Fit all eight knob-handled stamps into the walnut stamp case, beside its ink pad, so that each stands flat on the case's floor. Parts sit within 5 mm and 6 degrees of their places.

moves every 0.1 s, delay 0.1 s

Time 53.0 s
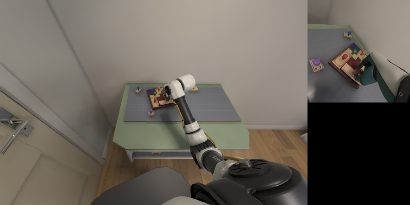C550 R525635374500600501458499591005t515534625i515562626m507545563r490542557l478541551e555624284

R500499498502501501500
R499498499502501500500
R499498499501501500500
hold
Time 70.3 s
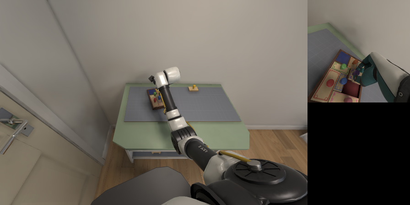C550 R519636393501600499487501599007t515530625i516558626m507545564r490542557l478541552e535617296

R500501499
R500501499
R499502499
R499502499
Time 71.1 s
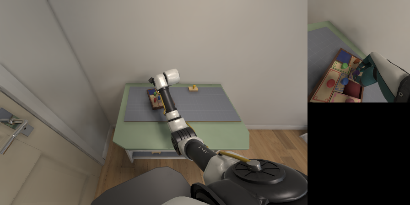C550 R519640393501600499487501599007t515530624i516558626m507545564r490542557l478541552e535618295

R500502499
R500500499500500500500
R499499499
hold
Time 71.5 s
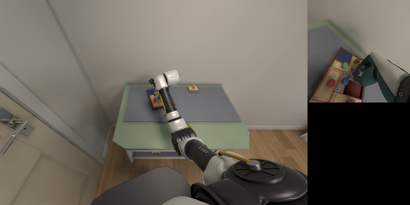C550 R519641393501600499487501599007t515530624i516558626m507545564r490542557l478541552e535618295

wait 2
Rt501505499i501495499
R500497499t500501500i500499500
R500496499t500498500i500502500
R500495499t500496500i499504500
R499492499t500490500i499513499m500500502r500500502l500500502
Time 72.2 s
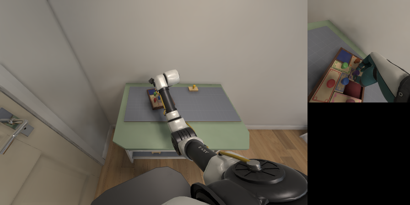C550 R519640393501600499487501599009t515528625i516560626m507545564r490542557l478541552e535618295

R501487499t500490500i499513499m500499505r500497503l500500503
R509482502500499500500t500496500i500509499m500499504r500498506l500499503
R521481506500498500500t500501500i500502500m499499507r500499505l501497504
R538487512500496500500m499500506r500500504l501498503
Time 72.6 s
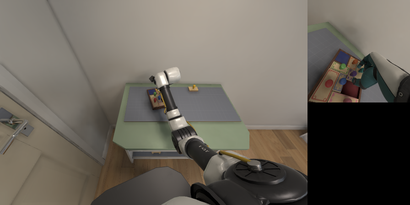C550 R522635394501600499486501599023t515520625i515572625m507544568r490540561l478540555e539616298

R552494516500495500500l501499504
R559498518500495500500r500500502
R561498519501495500500m500500501r500500502
R561498519501495500500m500500501
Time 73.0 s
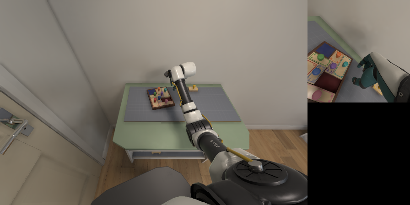C550 R544633401501600499479501598021t515522625i515572626m506543573r490540565l479539559e557608303

R560498518501495500500
R553498516501495500500
R547499515501496500500
R537501512501497500500
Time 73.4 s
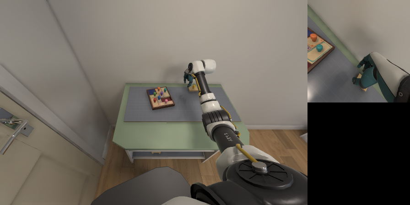C550 R569633409500600499471501596021t515522625i515572626m506543574r490540566l479539559e567596310

R529502508
R519502504
R511502502
hold
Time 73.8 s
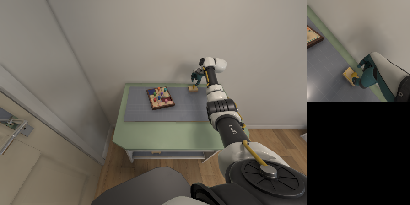C550 R580635413500600500469500595021t515522625i515572626m506543574r490540566l479539559e567589314

hold
R499498498
hold
hold
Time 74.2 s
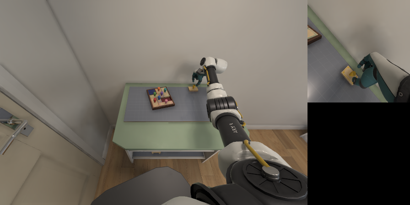C550 R581636413500600500469500595021t515522625i515572626m506543574r490540566l479539559e567588314

hold
hold
R499498497
R498497496
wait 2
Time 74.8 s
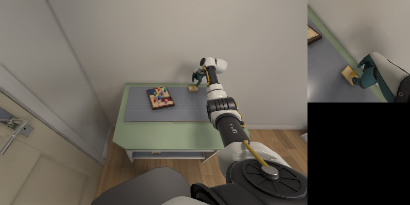C550 R581636413501600500469500595021t515522625i515572626m506543574r490540566l479539559e568589314

hold
R499501498t500506500i500494500
R499506498
R499510497i500494500
R499511497t499505500i500493500
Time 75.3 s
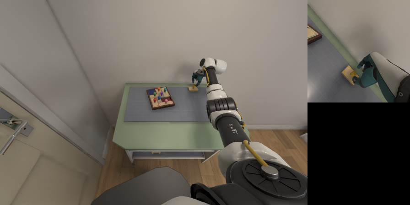C550 R581638413500600500469500595013t515527625i515567626m506543574r490540566l479539559e567589314

R499509497t499505500i500494500
R499505498i501493500
Rt500505500i501493500
Rt501503499i501496499
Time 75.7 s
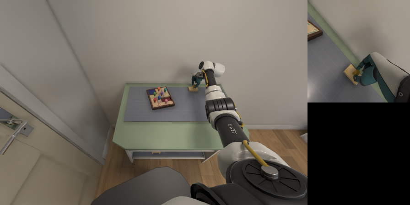C550 R581642413500600500469500595007t515531625i515561626m506543574r490540566l479539559e566589314

Rt501507498i501493497m500500498r500500498l500501499
Rt501509497i501491496m500500497r500500497l500500497
Rt501510497i501490497
Rm500500497r500500497l501500497
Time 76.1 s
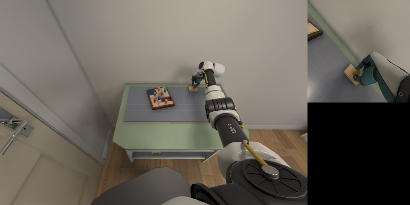C550 R581642413500600500469500595005t515532624i516560625m506544572r490540564l479539558e566589314

R499494497m500500497r500500497
R498489497m500500497l501501498
R492483494500499500500m500500497r500500497l500500498
R482479488500498500500
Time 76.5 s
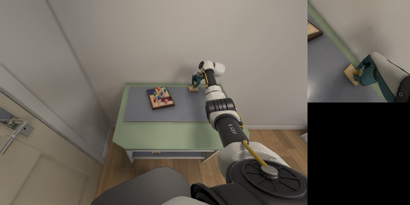C550 R580640413500600500469500595005t515532624i515560626m506544569r490540561l479540555e567591312

R470479482500497500500m500500497r500501497l500500498
R458482475500495500500
R451488471500493500500m500500497l500501499
R446493469499493500500
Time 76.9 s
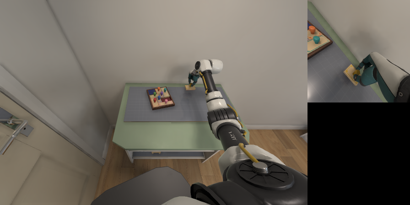C550 R566632405501600500464500593005t515532624i515560626m506544566r490541558l479540553e571602303

R444497469499493501500m500501498r499501499l500501499
R444498470500493501500
R449500472500493500500
R456501475499494500500
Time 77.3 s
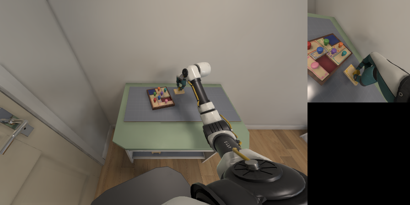C550 R543632392501600501454500589006t515532624i515560626m506545564r490542557l478541552e564612297

R462502478499495500500
R471503483
R479503488500498500500
R487504492
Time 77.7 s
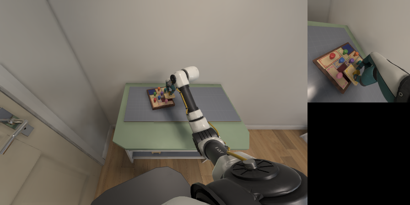C550 R528633384501600500449501586006t515532624i515560626m506545564r490542557l478541552e555618293

R493504495
hold
hold
hold
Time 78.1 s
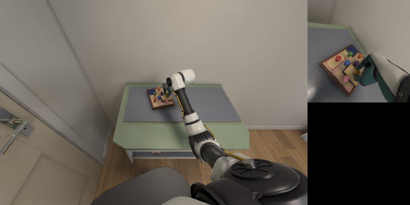C550 R526635383501600500449501586006t515532624i515560626m506545564r490542557l478541552e554619292

hold
hold
R499498500
hold
hold
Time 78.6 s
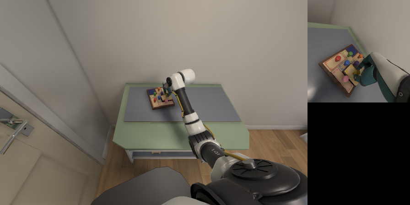C550 R526635383501600500448501586006t515532624i515560626m506545564r490542557l478541552e553619292

R500498499
hold
hold
R500499498
R500500498501500501500
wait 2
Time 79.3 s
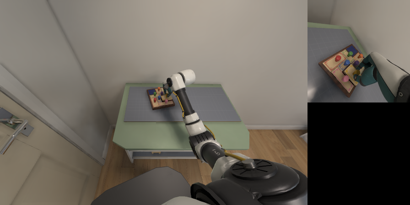C550 R526636383500600500449500586006t515532624i515560626m506545564r490542557l478541552e554619292

R499498499501500500500
hold
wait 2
R499499499
R499501499
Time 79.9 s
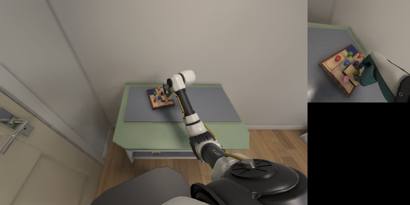C550 R526636383500600501449499586006t515532624i515560626m506545564r490542557l478541552e554620291

R500502499
R500502499
R500502499
R499502498
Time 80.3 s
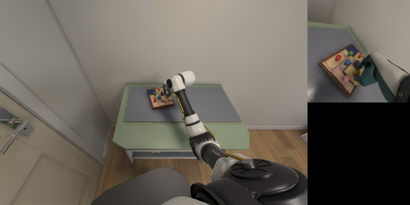C550 R526637383500600501448499586006t515532624i515560626m506545564r490542557l478541552e554620291

R500502498
R500503499
R500503499
R499502499
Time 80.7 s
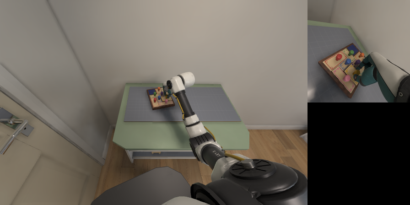C550 R526639383500600501448499586006t515532624i515560626m506545564r490542557l478541552e554620290

R499501499
R500500499
R500499498501499500500
hold
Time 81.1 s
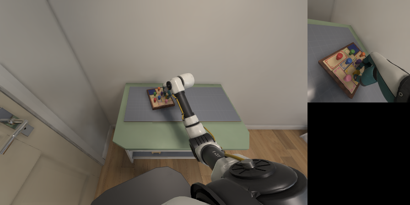C550 R526641383500600501448499586006t515532624i515560626m506545564r490542557l478541552e555621290

R499498499
hold
hold
Rt500504499i501495499
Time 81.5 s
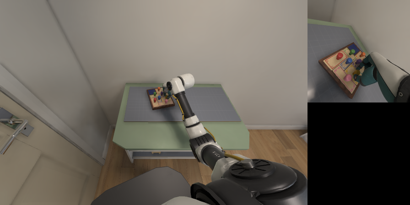C550 R526641383500600502448498585006t515532624i515560626m506545564r490542557l478541552e555621290

R500497499t499500500i500499500
R500496499t500498500i500502500
R500495499t500496500i499504500
R499492499t500490500i499512499m500500502r500500502l500500502
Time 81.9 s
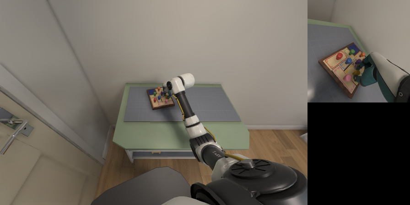C550 R526640383500600502448498585009t515529624i515562626m506545564r490542557l478541552e555620290

R499486498t500482500i499520499m500498504r500500504l500499503
R500475497t500487500i500515499m500497505r500499503
R503464494m500499507r500499506l501499505
R511458481m500500506
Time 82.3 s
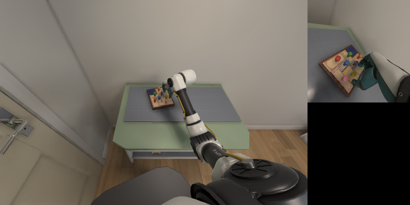C550 R527630382500600502448498585032t515514625i515580625m506542569r490541561l478540555e556618292

R519458468m500501505r500500505l501499504
R523466461r500500502l500500502
R523475460
R519484466499500500500r500500501
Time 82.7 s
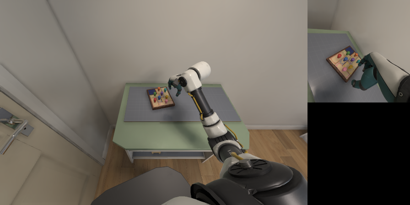C550 R536616368501600503448498585033t515514625i515580625m506543574r490541565l478539559e581611287

R515489473
R510492481
R505494486
R501496492
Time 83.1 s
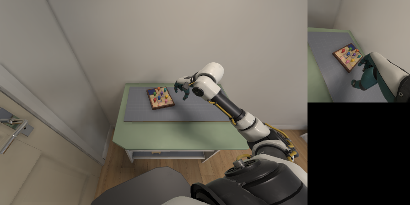C550 R541613359501600502448499585033t515514625i515580625m506543574r490541566l478539559e604591281

R499498497
hold
hold
hold
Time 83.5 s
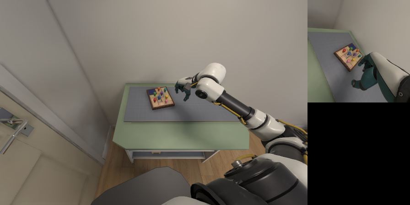C550 R541613358500600502448499585033t515514625i515580625m506543574r490541566l478539559e607588280

hold
hold
R498499501
hold
hold
